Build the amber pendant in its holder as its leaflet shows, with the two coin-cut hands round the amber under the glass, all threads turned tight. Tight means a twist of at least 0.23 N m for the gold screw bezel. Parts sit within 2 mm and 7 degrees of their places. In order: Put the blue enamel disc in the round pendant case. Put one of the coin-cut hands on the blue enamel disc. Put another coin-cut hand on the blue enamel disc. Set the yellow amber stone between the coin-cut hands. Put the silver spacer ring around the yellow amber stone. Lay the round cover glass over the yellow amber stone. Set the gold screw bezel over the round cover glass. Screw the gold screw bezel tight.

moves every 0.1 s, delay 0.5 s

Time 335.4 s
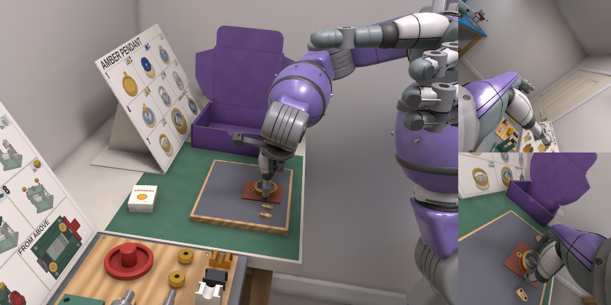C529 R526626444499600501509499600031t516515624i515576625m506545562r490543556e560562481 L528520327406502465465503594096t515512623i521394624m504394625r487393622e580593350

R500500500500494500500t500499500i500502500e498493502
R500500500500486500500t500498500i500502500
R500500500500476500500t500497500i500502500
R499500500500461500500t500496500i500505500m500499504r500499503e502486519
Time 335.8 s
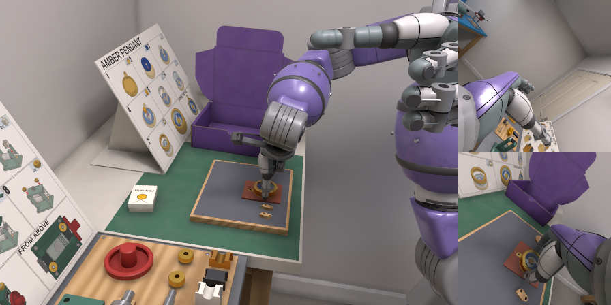C529 R526626445500600500509500600031t516514624i515576625m506545562r490543556e560561481 L528520327406502465465503594096t515512623i521394624m504394625r487393622e580593350

R499500500500450500500t500498500m500498507r500497506
R500500500500444500500m500499509r500497507
R500500500500443499500r500499506
R500500500500443499500m500501504r500500504
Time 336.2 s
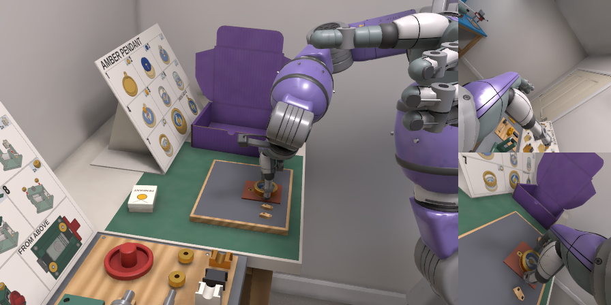C529 R526626444500600500494500600035t516512624i515579625m506545562r490543556e559558482 L527520326406502465465503594096t515512623i521394624m504394625r487393622e580593350

R500500499500442500500m500500503r500500503e521480540
R500500499499444500500t499501500
R500500500499443500500e522477532
R500500500499443500500
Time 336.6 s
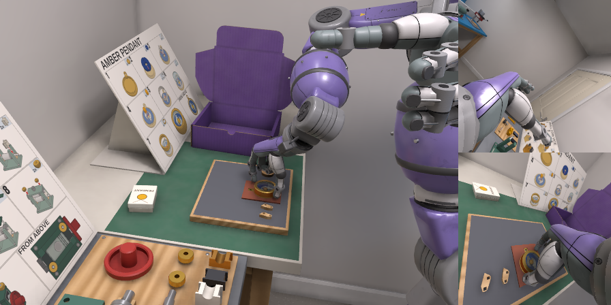C529 R526626444500600500430499572039t516509624i515583625m506543571r490540562e561552492 L528520327406502465465503594096t515512623i521394624m504394625r487393622e580593350

R499500500499445499500
R499499500499458500500e498470499
R497498500499472500500
R498499500500479500500
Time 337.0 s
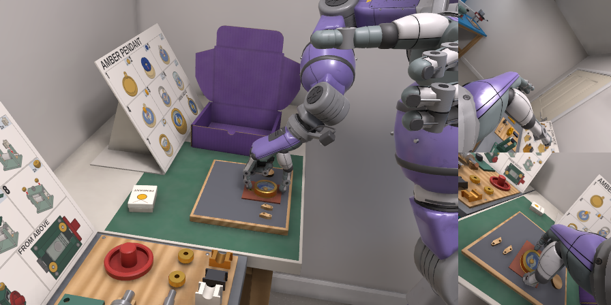C529 R526626444500600501400500498038t515510624i515583625m506543574r490540566e568544508 L528520327406502465465503594096t515512623i521394624m504394625r487393622e580593350

R499500500500482499500e489479483
R500500500500483499500e490482484
R499499500500487500500e493489489
R499501500e499501499
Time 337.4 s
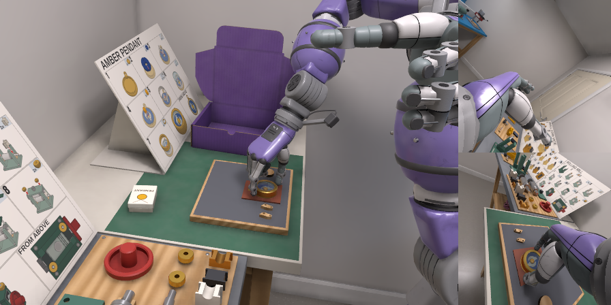C529 R527626444500600500425500434038t515510624i515583625m506543574r490540566e572533514 L528520327406502465465503594096t515512623i521394624m504394625r487393622e580593350

Re505509508
Re508515513
Re510520515
Re512522516
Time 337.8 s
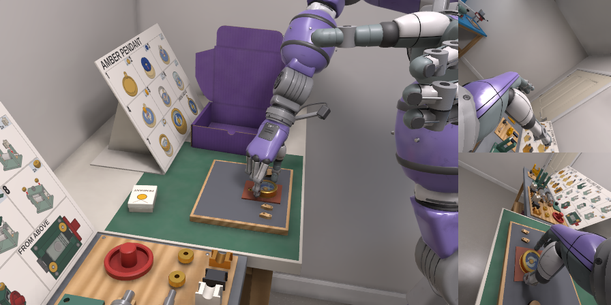C529 R526625444500600500444500417038t515510624i515583625m506543574r490540566e568524507 L528520327406502465465503594096t515512623i521394624m504394625r487393622e580592350

R500499500e513522514
R501501500500498500500e511522512
R500500500500491501500e507517507
R500502500500482500500e505518504
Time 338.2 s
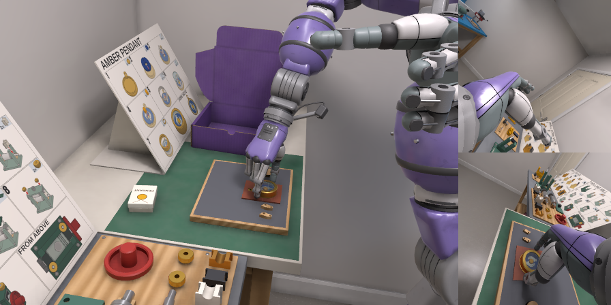C529 R526626444500600501447501415038t515510624i515583625m506543574r490540566e569527509 L527521327406502465465503594096t515512623i521394624m504394625r487393622e580593350

R499499500500477500500e505521502
R500500500499477500500
R501501500500474500500e501526496
R500500500500462500500e494529486
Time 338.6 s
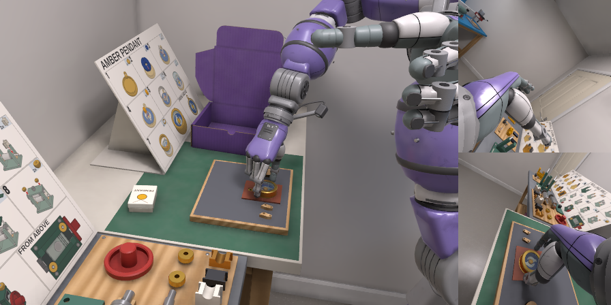C529 R526626444500600501449501414038t515510624i515583625m506543574r490540566e573536515 L528520327406502465465503594096t515512623i521394624m504394625r487393622e580592350

R501500500500450500500
R500499499500443500500
R500500499500442500500
R500501499501443500500e470501452
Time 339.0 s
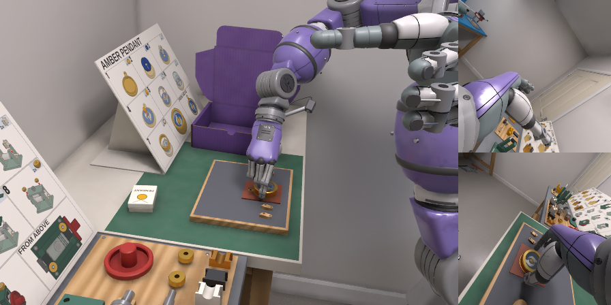C529 R526626444500600500478500403038t515510624i515583625m506543574r490540566e575544516 L527520327406502465465503594096t515512623i521394624m504394625r487393622e580593350

R500500500501443500500
R500499501501443501500e476492453
R500500501502446501500
R499500502502455501500
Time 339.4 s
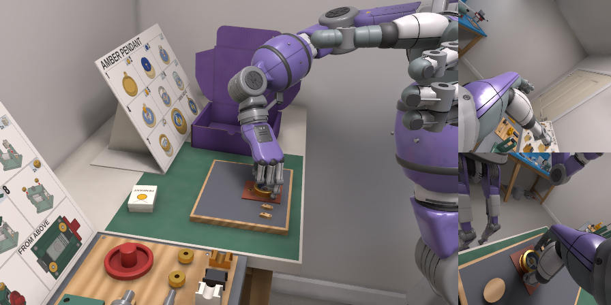C529 R527625444500600500547500412038t515510624i515583625m506543574r490540566e569553506 L527520327406502465465503594096t515512623i521394624m504394625r487393622e580593350

R499500502502468500500e492494479
R499500502502483500500
hold
hold
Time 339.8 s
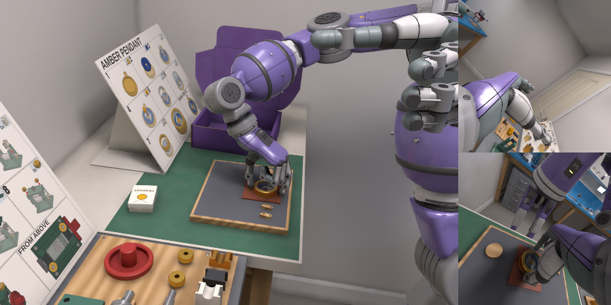C529 R527626444500600498596499474038t515510624i515583625m506543574r490540566e559553487 L527520327406502465465503594096t515512623i521394624m504394625r487393622e580593350

R499500500500500501500i500499500
R499500500500498501500t500504500i500494500
R499499500500497501500
Rt500504500i500495500
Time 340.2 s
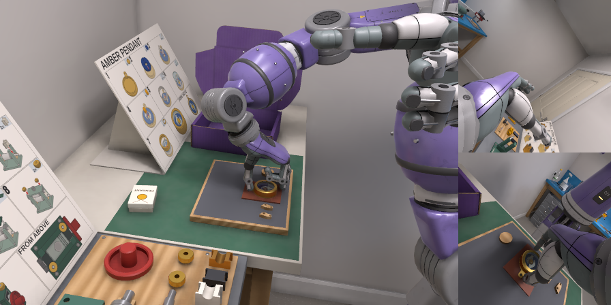C529 R527626444501600500599499513038t515510624i515583625m506543574r490540566e556551477 L527520327406502465465503594096t515512623i521394624m504394625r487393622e580593350

R500500500500501500500t500504500i500499500
R500500501500502500500t501500500i500499500
R500500501500505500500t501504500i501494500m500500499r500500499
R500500500500514500500t501508499i501490499m500500497r500500497
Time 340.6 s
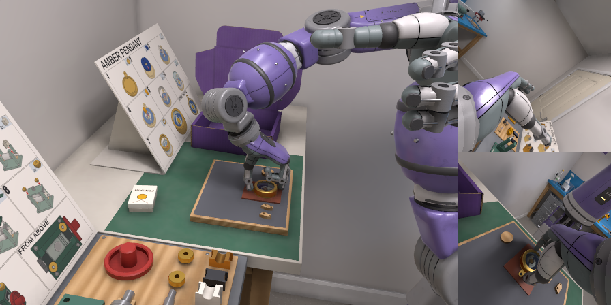C529 R527626444500600500599500514035t515512624i515580625m506543574r490540566e556551477 L528520327406502465465503594096t515512623i521394624m504394625r487393622e580593350

R500501500500525500500t500511499i501488499
R500501500500538500500t501511499m500500497r500500497
R500500500500550500500t502512498i501488498m500500497r500500497e513502535
R499501500499555500500m500500497
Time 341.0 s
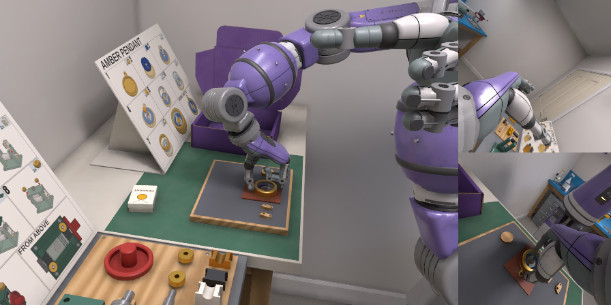C529 R527625444499600500599501514032t515514624i515579625m506543574r490540566e556551477 L527520327406502465465503594096t515512623i521394624m504394625r487393622e580593350

R499501500499558500500m500500497r500500497e523499548
R499500500499558501500
R499500500499557501500t501511499m500500497r500501497
R499500500499555501500e529492540
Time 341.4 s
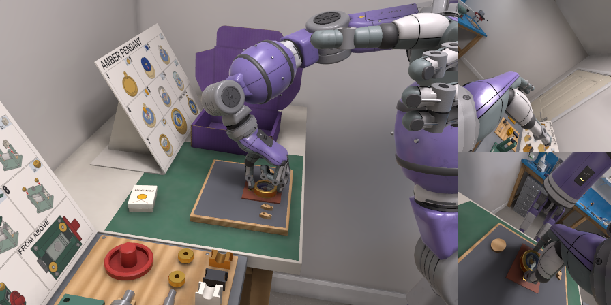C529 R527626444499600501596501471030t514515624i515576625m506543571r490540562e557553483 L528520326406502465465503594096t515512623i521394624m504394625r487393622e580593350

R499501501500555501500m500500497
R499500501499545501500m500501498r500501499e515480521
R500500501499536501500
R500501500499530500500
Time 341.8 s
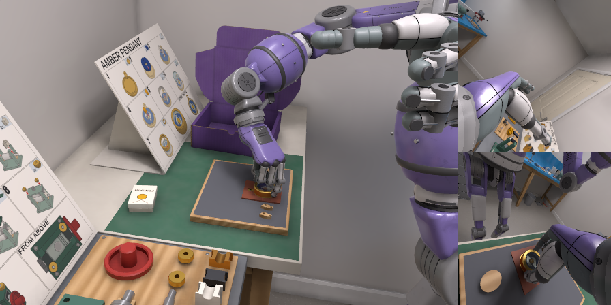C529 R526626444499600501544501410030t515516624i516577625m506543567r490540559e566552502 L528520327406502465465503594096t515512623i521394624m504394625r487393622e580593350

R500501500499529500500m500501499r500501499e506495507
R500500500500529500500
R500501500500530500500
R500500500500531500500
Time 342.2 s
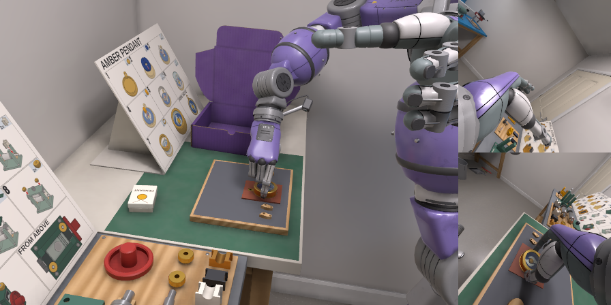C529 R526626444500600501475501403030t515515624i516577625m506544564r490541557e575547515 L528520326406502465465503594096t515512623i521394624m504394625r487393622e580593350

R500500501500534500500
R499501501500544500500
R499500501500552501500t503512499
R499500501500557501500e486527475
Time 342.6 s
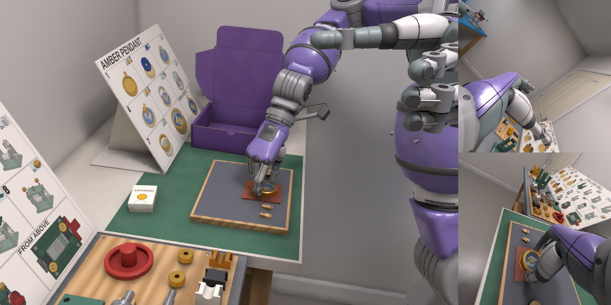C529 R526626444500600501438501421031t514515624i516576625m506545563r490543556e577544518 L528520327406502465465503594096t515512623i521394624m504394625r487393622e580593350

R499500501500559501500
R499500500500558501500
R500501500500558500500e478525455
R500500500501558500500
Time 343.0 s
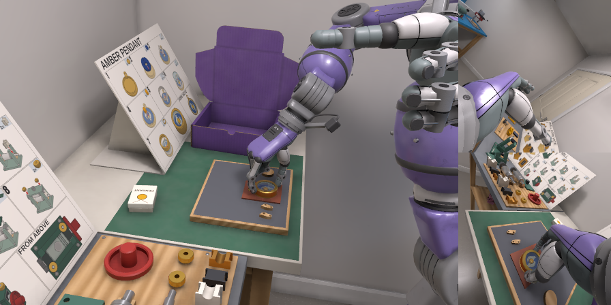C529 R526626444501600500406501465031t515515624i516576625m506545563r490543556e580553519 L528520327406502465465503594096t515512623i521394624m504394625r487393622e580593350

R500501500501558499500e479513454
R501501499501558499500e472490458
R500500500501553499500e470473466
R500500500501544500500e478475474
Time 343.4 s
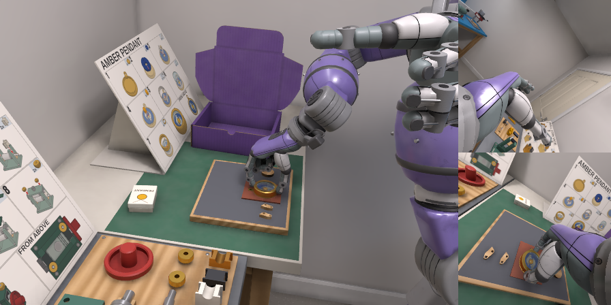C529 R526626444499600499411500545031t515514625i516576625m506545563r490543556e575565507 L528520327406502465465503594096t515512623i521394624m504394625r487393622e580593350

R500500500500532500500e487484482
R500500500500517499500
R500500500
hold
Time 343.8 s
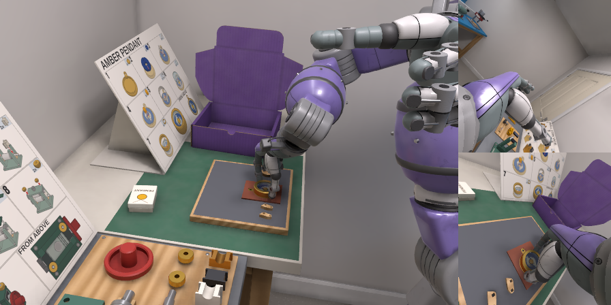C529 R526626444499600500472500596031t515514625i516576625m506545563r490543556e566569489 L528520327406502465465503594096t515512623i521394624m504394625r487393622e580593350

hold
R500500500500499500500t501508499i500493499
R500500500500498500500t500502500i500498500e497493500
R500500500500497500500t500499500i500501500e496490501
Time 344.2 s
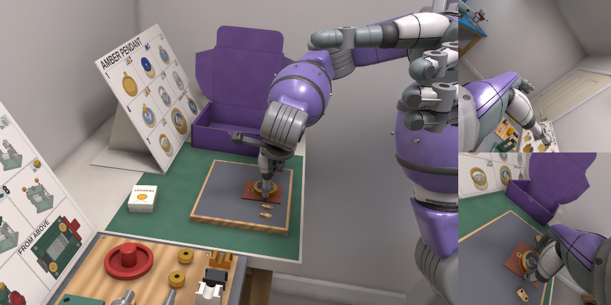C529 R526626445499600500510500600031t515514625i515576625m506545563r490543556e560562481 L528520327406502465465503594096t515512623i521394624m504394625r487393622e580593350

R500499500500495500500t500499500i500501500e497491501
R500500500500487500500t500498500i500502500e499493505
R499500500500476500500t500497500i500502500
R499500500500461500500t500496500i500505500m500499503r500499502
R499499500500450500500t500498500m500499507r500499505e505481526
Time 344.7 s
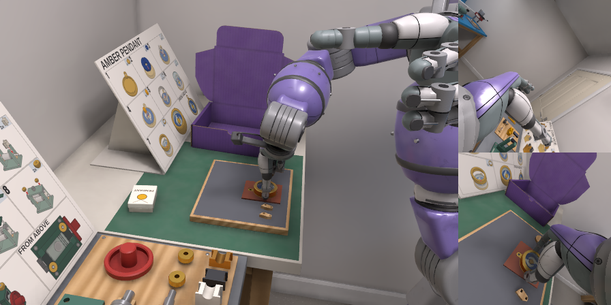C529 R526626445500600500509500600032t515514624i515576625m506545563r490543556e559561481 L528520327406502465465503594096t515512623i521394624m504394625r487393622e580593350

R500500500500445500500m500498507r500498508
R500500500500443500500m500500506
R500501500500444500500m500500505r500499505
R500500500500444500500
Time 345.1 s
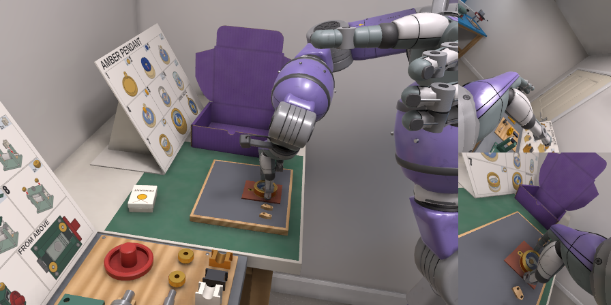C529 R526626444500600500489500599036t515512625i515579625m506545563r490543556e559557483 L527520327406502465465503594096t515512623i521394624m504394625r487393622e580593350

R500500500500443500500t500501500e522479537
R500499500500443500500r500500501
R500499500500443500500e517475524
R499500500500446500500
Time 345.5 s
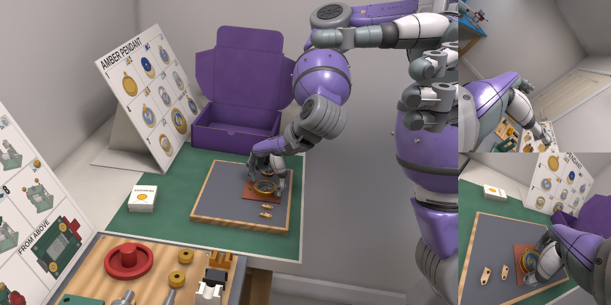C529 R526626444500600500423500564039t515509625i515583625m506543571r490540563e562550496 L528520327406502465465503594096t515512623i521394624m504394625r487393622e580593350

R499500500499458499500
R498499500499471499500
R498499500499477500500
R499500500500479500500
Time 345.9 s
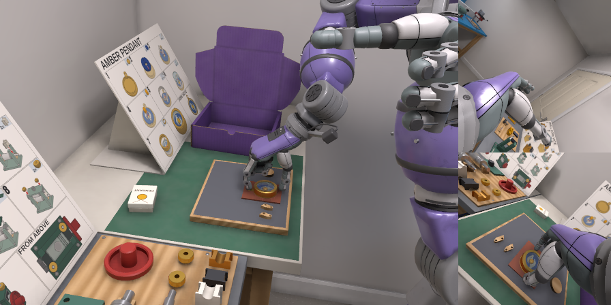C529 R526626444500600501401500487039t515510625i515583625m506544574r490540566e570542511 L528520327406502465465503594096t515512623i521394624m504394625r487393622e580593350

R499499500500482500500e488479481
R499499500500490500500e496493493
Re502504503
Re505511509
